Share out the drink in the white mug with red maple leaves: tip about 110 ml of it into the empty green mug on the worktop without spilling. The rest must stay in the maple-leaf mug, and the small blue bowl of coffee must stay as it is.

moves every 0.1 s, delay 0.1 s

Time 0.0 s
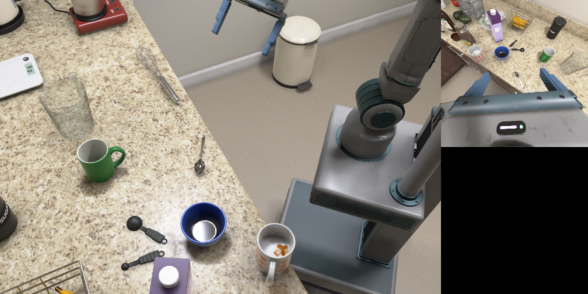C552 R510640434458565437412487546110e620609450

hold
R501502497
R504504493500500499500
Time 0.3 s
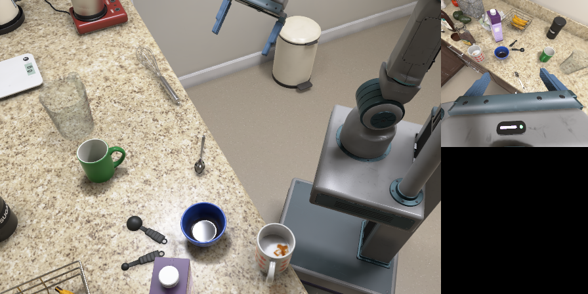C552 R510640434458565437412487546110e620609450

R508509485499501498500
R512515476499502497500
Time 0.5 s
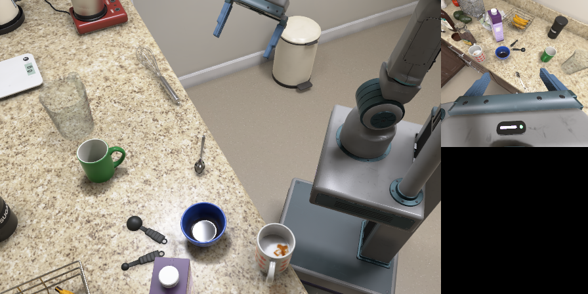C552 R511642432458566437412488546110e620609450

R516520467499503497500
R519524461498503496500
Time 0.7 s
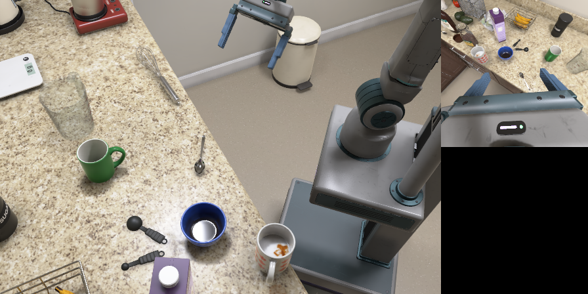C552 R514646426459566437413490548110e624610450

R521526459498503495500
R520526458498503495500
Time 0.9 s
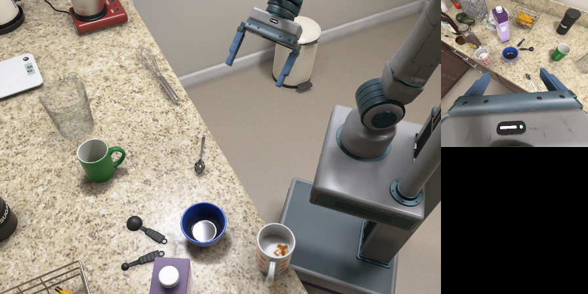C552 R517650419459566437413493550110e629610449

R520526458499504496500
R521526458499504497500
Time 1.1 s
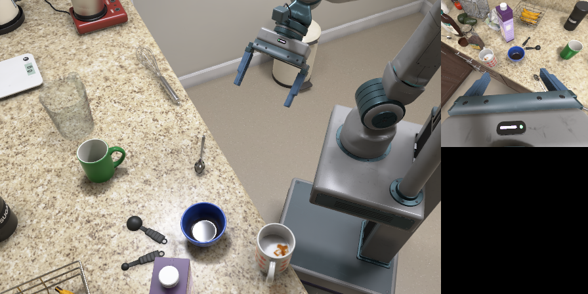C552 R522655410460567437414497552110e633611449

R521526458500503498500
R520526459500503499500
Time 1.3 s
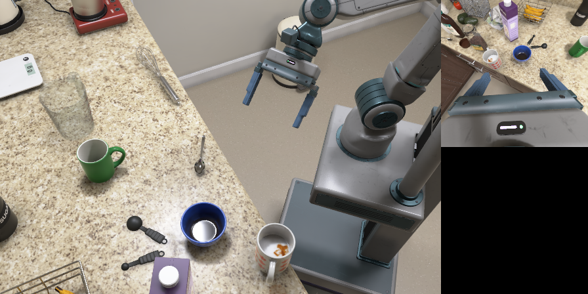C552 R527663398459568439416500555110e636612448

R520526459500503499500
R520526459501503499500
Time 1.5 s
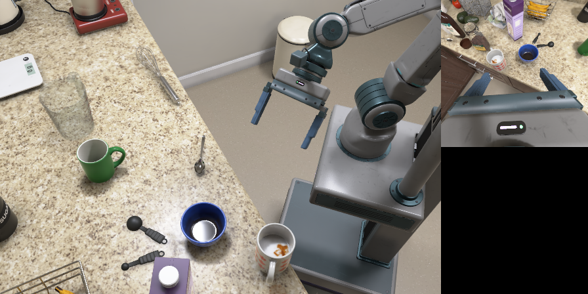C552 R532669389458568440418500557110e639613448

R519526459501503500500
R518527460501503500500
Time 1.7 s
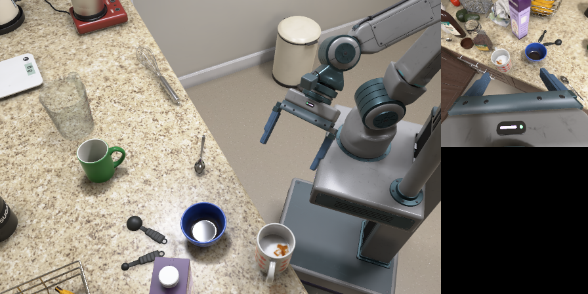C552 R536674380457569441419500559110e640614447

R514528463500502499500
R508530468500502499500
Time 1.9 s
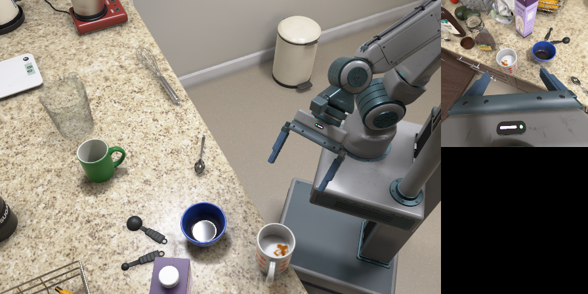C552 R540681371456569443420500561110e639613446

R501530475
R496528481
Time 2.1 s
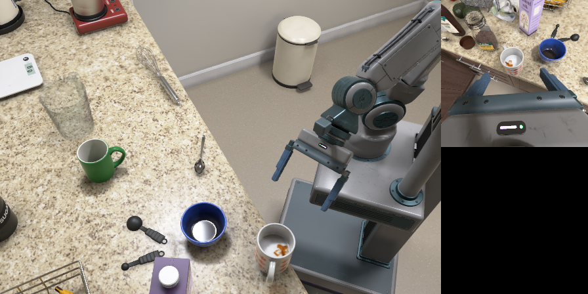C552 R541687365456570444421500562110e634612444

R494522488
R495515493500500500500
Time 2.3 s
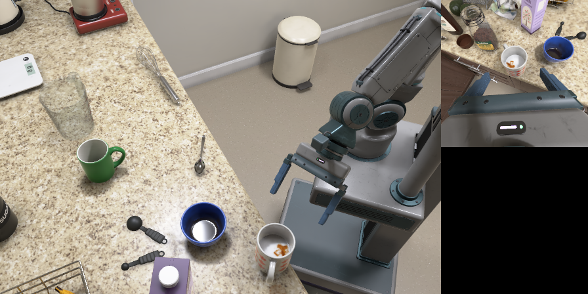C552 R540693361456570443421500562110e626610444

R498507497
R499502499
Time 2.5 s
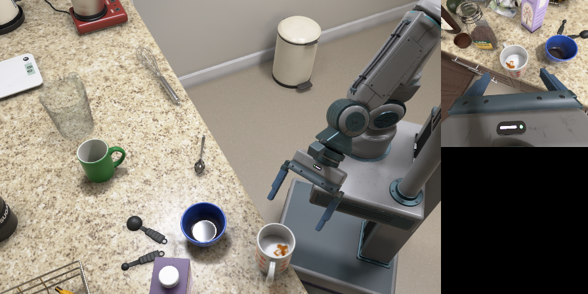C552 R539696360456570444421500562110e621609444

hold
hold
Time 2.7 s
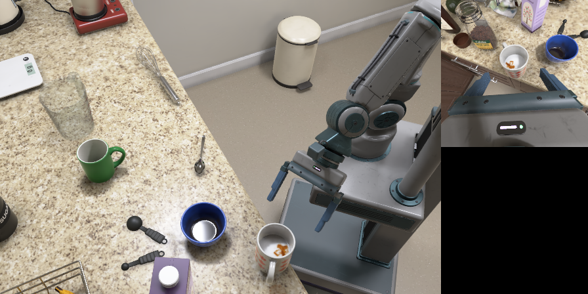C552 R539696360456570443421500562110e619609444

R497504497
R495509493
R490517488
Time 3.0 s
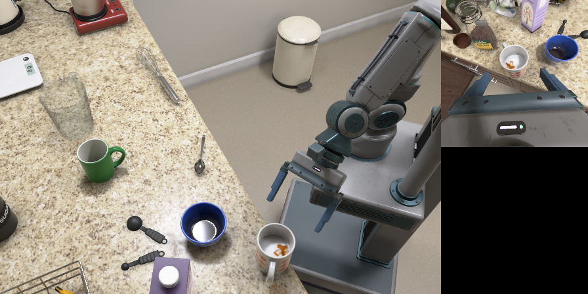C552 R538697359456570443421500562110e618609443

R487524483
R485527481
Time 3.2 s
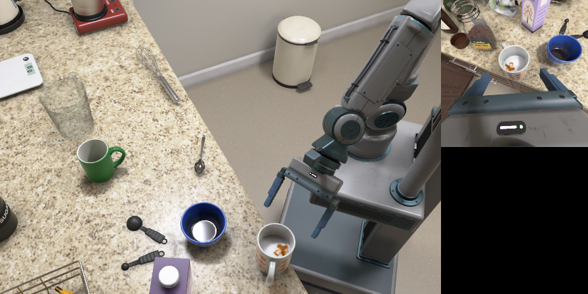C552 R536700357456570443421500562110e611609443

R486525482
R489522484
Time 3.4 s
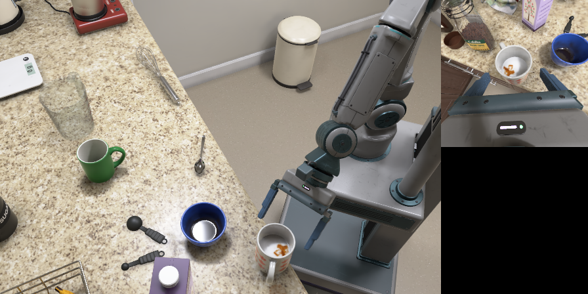C552 R534705354456570444421500562110e598609441

R490520486
R493515489
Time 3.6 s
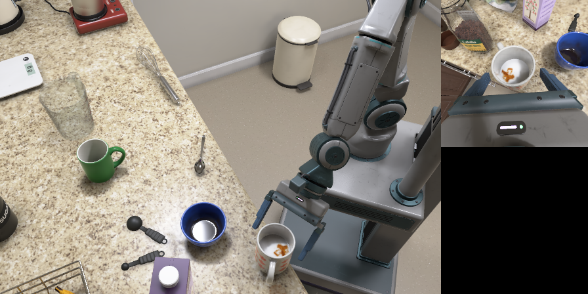C552 R530711349456570444422500562110e587612439

R496509494
R498503498
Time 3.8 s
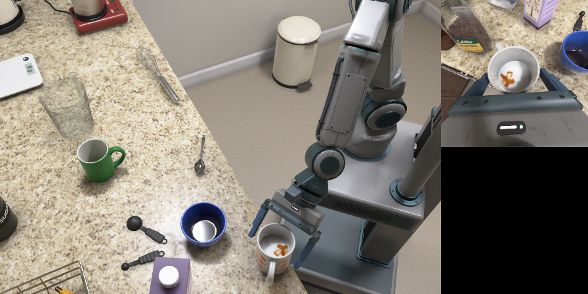C552 R529715347456570444421500562110e580614438

hold
hold
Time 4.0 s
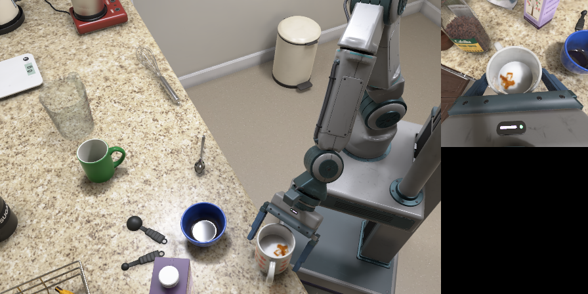C552 R528716346456570443421500562110e578614437

hold
hold
R500500500500500500460
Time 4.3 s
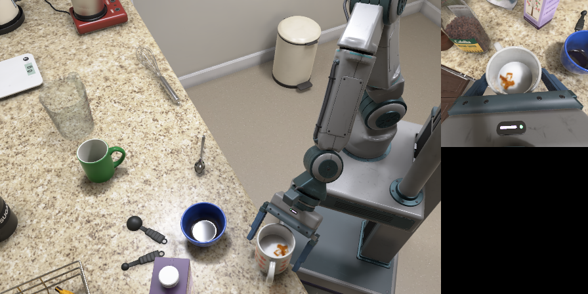C552 R528716346456570443421500562110e578614437

R500500500500500500460
R500500500500500500460
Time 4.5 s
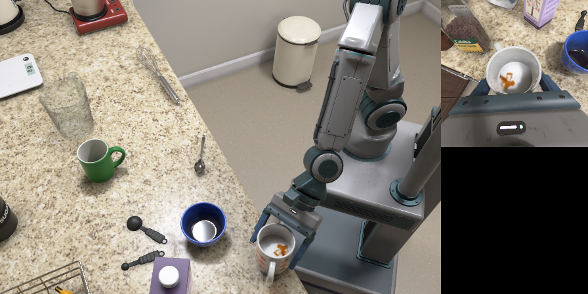C552 R528716346456569443421500562082e578614437

R500500500500500500490
R500499500500500500490
R500497500500500500490
R500493500
